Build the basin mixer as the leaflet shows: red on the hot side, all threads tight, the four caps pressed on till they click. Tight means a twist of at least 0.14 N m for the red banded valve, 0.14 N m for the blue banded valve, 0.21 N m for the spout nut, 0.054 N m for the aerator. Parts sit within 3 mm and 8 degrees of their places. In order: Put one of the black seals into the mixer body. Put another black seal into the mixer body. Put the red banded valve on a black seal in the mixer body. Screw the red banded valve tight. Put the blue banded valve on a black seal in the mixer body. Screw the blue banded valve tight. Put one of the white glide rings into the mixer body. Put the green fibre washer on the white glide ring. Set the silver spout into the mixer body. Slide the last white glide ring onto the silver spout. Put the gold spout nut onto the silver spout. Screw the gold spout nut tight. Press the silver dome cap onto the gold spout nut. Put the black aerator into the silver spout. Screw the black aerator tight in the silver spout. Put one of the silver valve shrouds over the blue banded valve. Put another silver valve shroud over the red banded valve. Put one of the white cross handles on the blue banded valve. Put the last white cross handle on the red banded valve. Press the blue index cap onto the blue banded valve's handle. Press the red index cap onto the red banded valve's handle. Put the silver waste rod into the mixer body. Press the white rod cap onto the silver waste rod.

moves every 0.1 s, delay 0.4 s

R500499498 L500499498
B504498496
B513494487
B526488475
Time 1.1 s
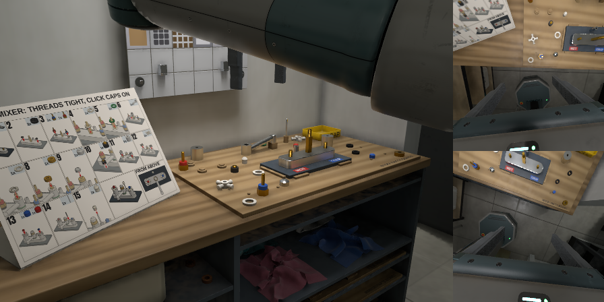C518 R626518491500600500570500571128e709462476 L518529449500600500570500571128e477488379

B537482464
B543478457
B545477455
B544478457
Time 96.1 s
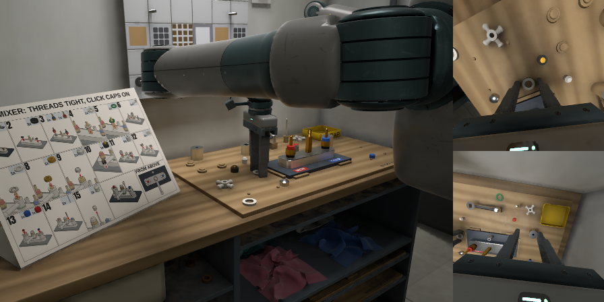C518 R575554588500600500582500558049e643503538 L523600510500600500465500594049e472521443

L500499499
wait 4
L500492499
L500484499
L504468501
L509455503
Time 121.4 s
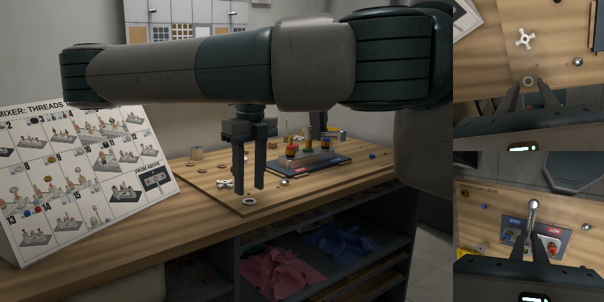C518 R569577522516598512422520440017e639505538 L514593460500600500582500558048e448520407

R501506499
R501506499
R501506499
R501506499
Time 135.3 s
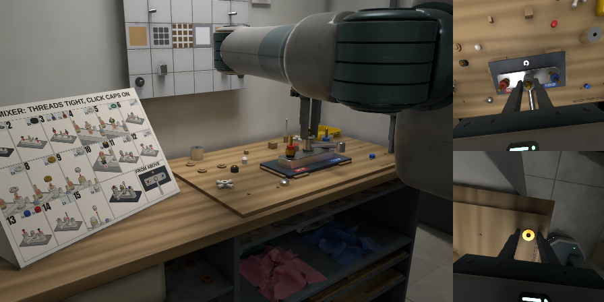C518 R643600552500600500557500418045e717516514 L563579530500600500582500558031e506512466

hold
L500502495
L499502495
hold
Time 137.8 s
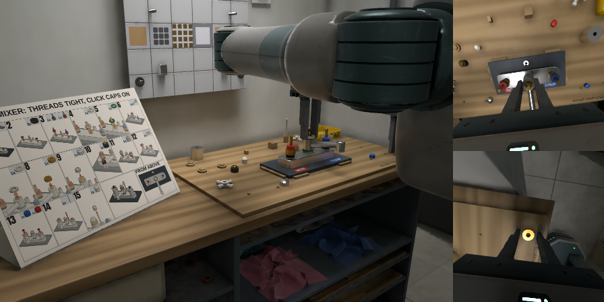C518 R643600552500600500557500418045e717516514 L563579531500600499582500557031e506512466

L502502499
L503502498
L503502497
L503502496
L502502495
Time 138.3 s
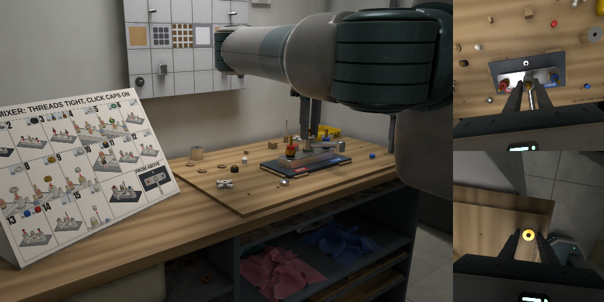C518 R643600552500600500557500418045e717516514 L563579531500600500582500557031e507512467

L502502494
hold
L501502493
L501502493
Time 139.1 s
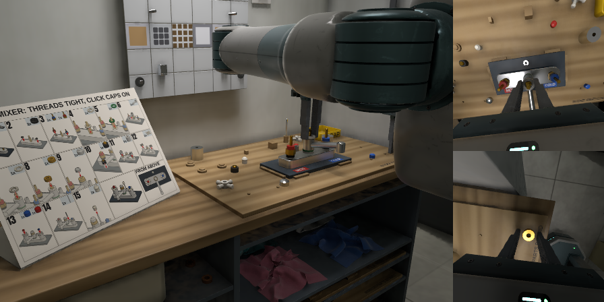C518 R643600552500600500557500418045e717516514 L563579530499600501582500558031e506511466

L499502498
L499503500
L499503501
L499503502
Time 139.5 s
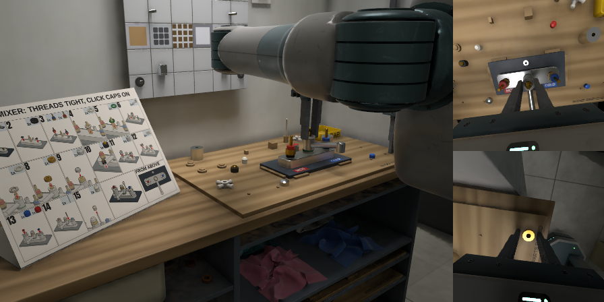C518 R643600552500600500557500418045e717516513 L563579530500600502582499557031e505511466

L499502503
hold
L499503502
L499503501
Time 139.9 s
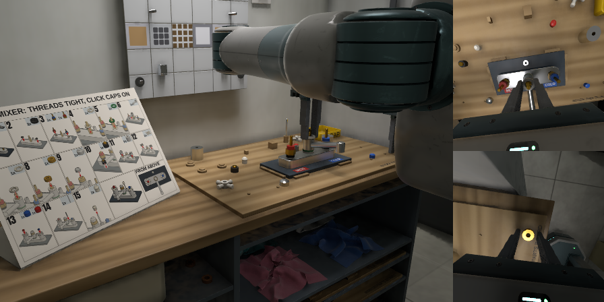C518 R643600552500600500557500418045e717516514 L563579530500600500582499557031e506512466

L498502501
L497502502
hold
L496502503
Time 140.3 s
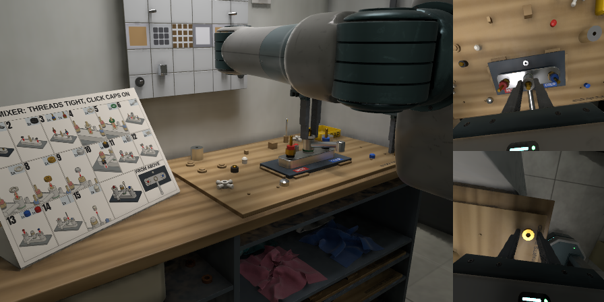C518 R643600552500600500557500418045e717516514 L563579531500600499582500557031e507512466

hold
L496502503
L496502501
L497502500
L498502498
L499502497501499501500
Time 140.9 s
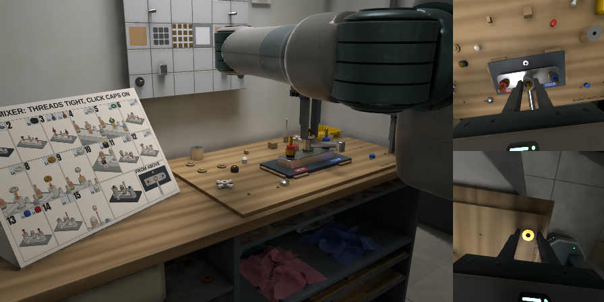C518 R643600552500600500557500418045e717516514 L563579531501600499583500556031e507512467

L499502496
L500502495
hold
hold
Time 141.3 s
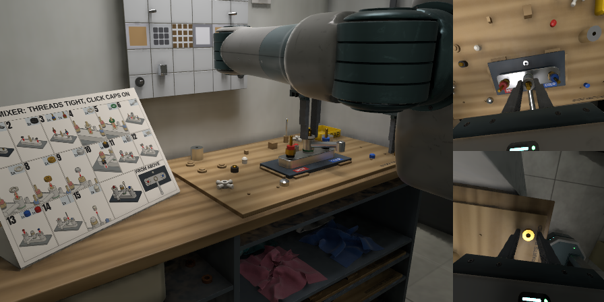C518 R643600552500600500557500418045e717516514 L563579531501600500582500557031e506512466

L500502496
L499502497
L499502498
hold
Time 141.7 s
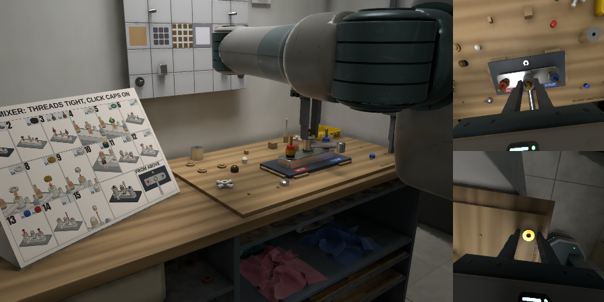C518 R643600552500600500557500418045e717516514 L563579530500600501582499557031e505512466

L499502499
L499502500
L498502501
L499502502
L500502502
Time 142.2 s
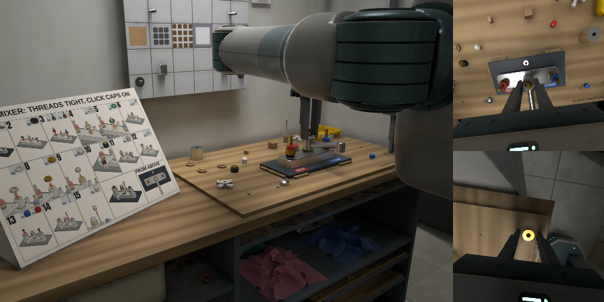C518 R643600552500600500557500418045e717516514 L563579530500600501582500557031e506512466

L500503503
L500502504
hold
L501502505
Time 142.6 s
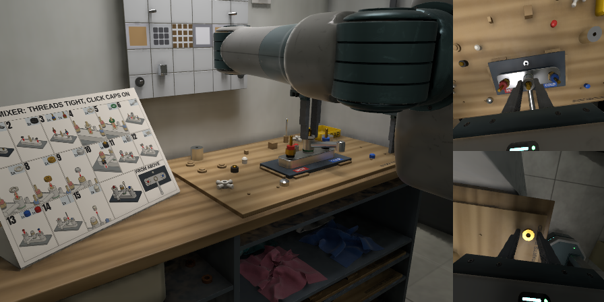C518 R643600552500600500557500418045e717516514 L563579531500600499582500557031e507512466

L502502505
L502502503
L501502501
L500502499
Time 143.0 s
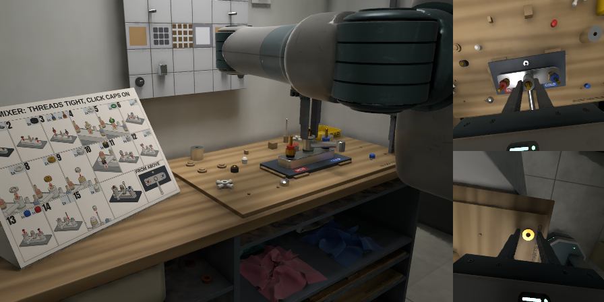C518 R643600552500600500557500418045e717516514 L563579531500600499582501557031e507512467

L500502496502501499500
L499502495
L499502494
L498501493
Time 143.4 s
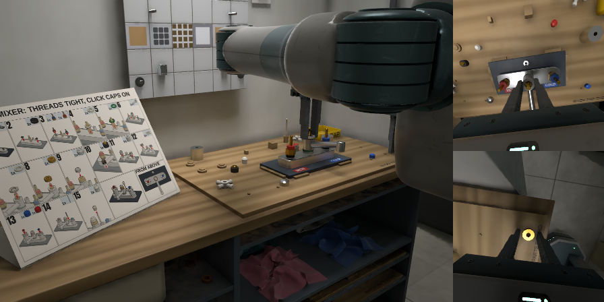C518 R643600552500600500557500418045e717516514 L563579531499600499582501557031e508512467

hold
L498502494
L498502495
L499502496
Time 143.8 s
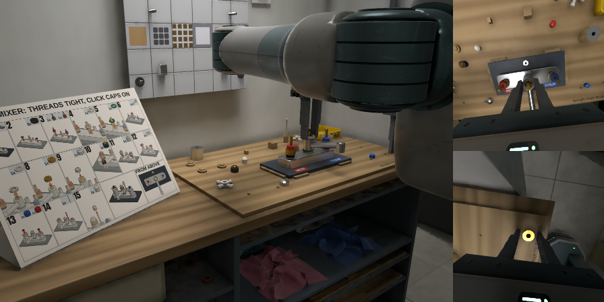C518 R643600552500600500557500418045e717516514 L563579530500600501583499556031e506511466

L499502497
L500502499
L500503500
L500503501
L500502502
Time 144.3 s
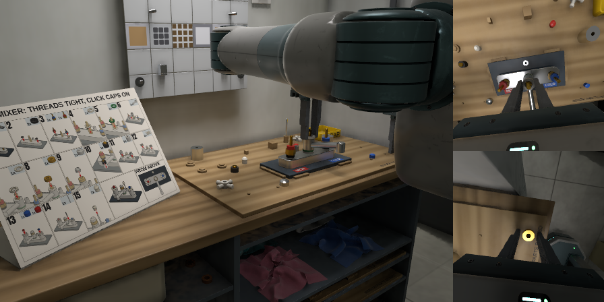C518 R643600552500600500557500418045e717516514 L563579530500600502583499556031e505512466

hold
L500503501
hold
L501502500
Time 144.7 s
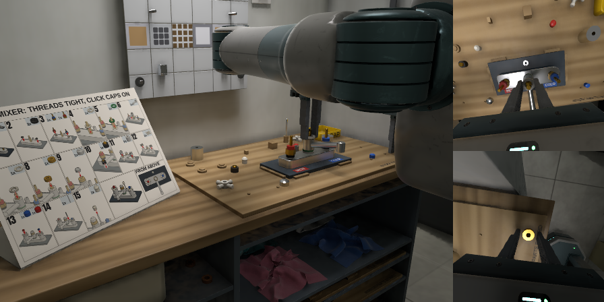C518 R643600552500600500557500418045e717516514 L563579530500600500583500556031e506512466

hold
L502502500
L503502500
L504502499
hold
L505502499
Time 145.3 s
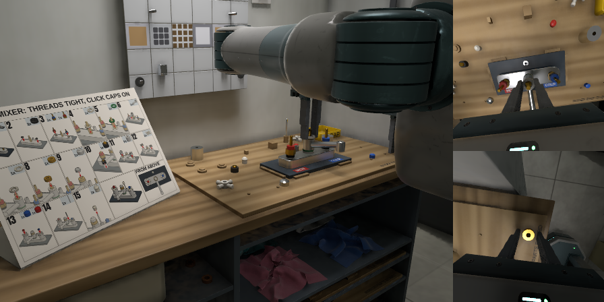C518 R643600552500600500557500418045e717516514 L563579531500600500583500556031e507512466

L506502498
L507502497
L507502496500501499500
L506501496
L504502496
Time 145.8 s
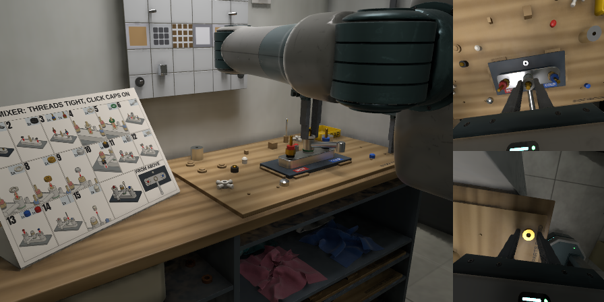C518 R643600552500600500557500418045e717516514 L563579531499600500582501557031e507511467

L503502496
L501502496
L499502497
L498502497499501499500
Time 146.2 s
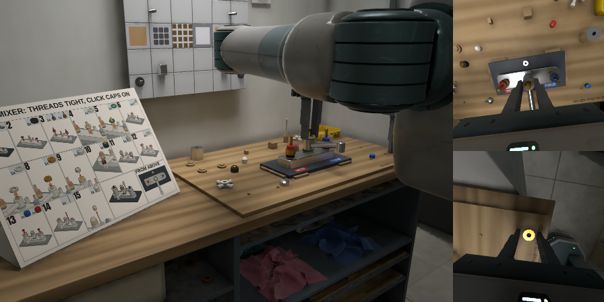C518 R643600552500600500557500418045e717516514 L563579531499600501583501556031e507511467

L497502498
L496502499
hold
L496503500
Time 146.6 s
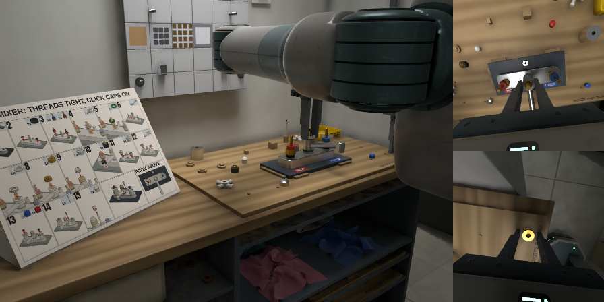C518 R643600552500600500557500418045e717516513 L563579530500600501583500556031e506511466

hold
L498502498
L498502497
hold
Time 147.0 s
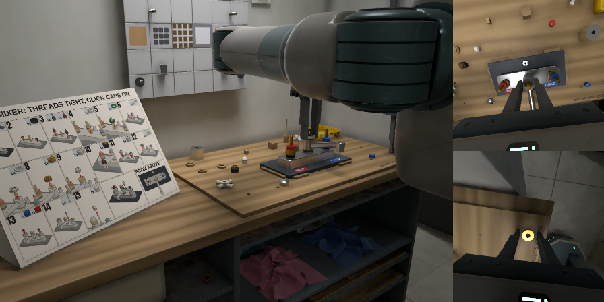C518 R643600552500600500557500418045e717516513 L563579531500600500583500555031e506512466

L498503496
L498502495
L498502494
L497502494
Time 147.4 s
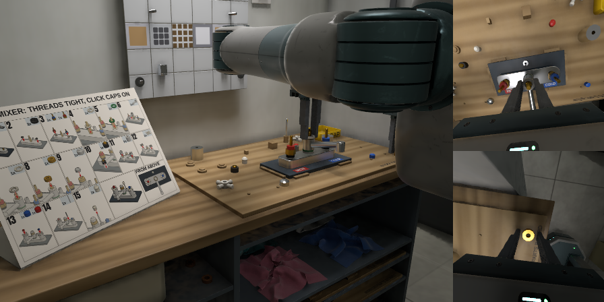C518 R643600552500600500557500418045e717516514 L563579531500600500583500555031e506512466

L497502493
L497503492
hold
L498502493
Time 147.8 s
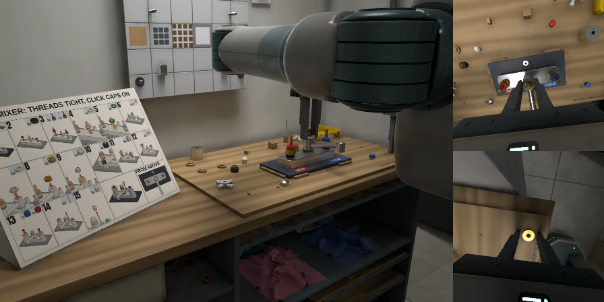C518 R643600552500600500557500418045e717516514 L563579530500600501583499555031e505511466

L499502495
L499502497
L500503498
hold
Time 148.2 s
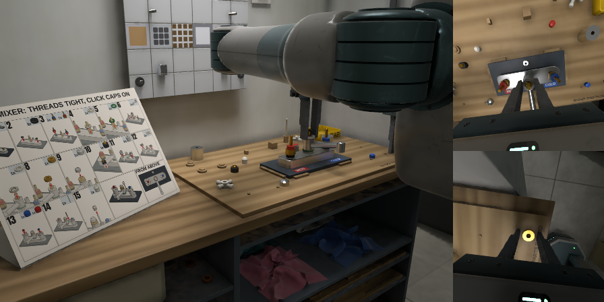C518 R643600552500600500557500418045e717516514 L563579530500600502583499555031e504511466

L499503498
hold
hold
hold
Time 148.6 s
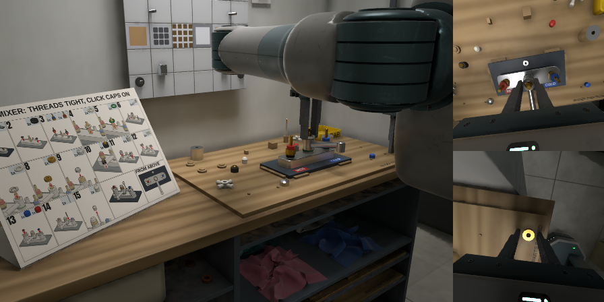C518 R643600552500600500557500418045e717516514 L563579530500600501583500555031e506511466

hold
hold
hold
L500499499500500500500
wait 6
